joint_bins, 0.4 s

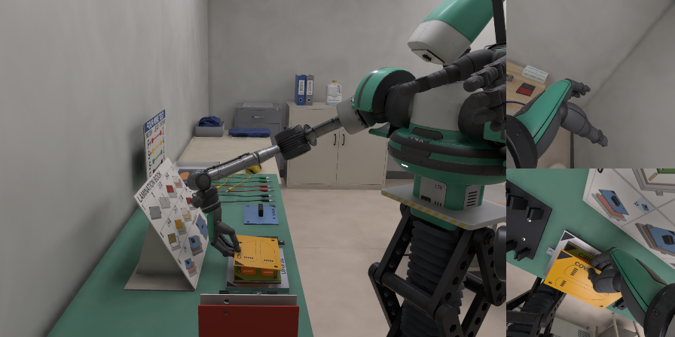R joints 47 44 -54 59 82 -97 40, 414 -299 86, -74 51 -45, 39 -22 -89, 0, tips 19 62 113, 22 70 127, 4 71 125, -12 73 122, -27 80 109. L joints 40 24 11 128 1 -92 87, 506 375 585, 93 -21 -29, -25 -97 -8, 96, tips 15 12 123, 21 -106 124, 4 -106 125, -13 -107 122, -28 -104 102. Torso joints 424. Base. Camera 912 710 623, -45 -85 -26, -89 46 2

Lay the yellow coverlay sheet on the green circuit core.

126 124 127 121 125 133 124 0 128 128 128 128 128 128 128 128 128 128 128 128 128 128 128 128 128 128 128 128 128 128 255 128 128 128 128 128 128 128 128 128 128 128 128 128 128 128 128 128 128 128
